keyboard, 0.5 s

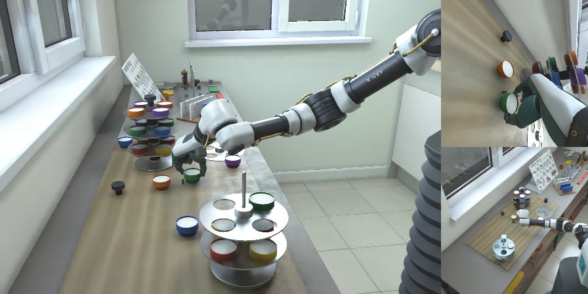R -89 458 992, 11 93 36, -95 0 30, 29, tips 15 14 124, 15 74 125, 6 43 70, -10 40 62, -21 39 56. Base. Camera 504, 0 36 93, 100 1 0

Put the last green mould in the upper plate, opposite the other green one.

> d2 r40 s19 x15 middle 0 0 -4 ring 0 1 -3 little -1 1 -3
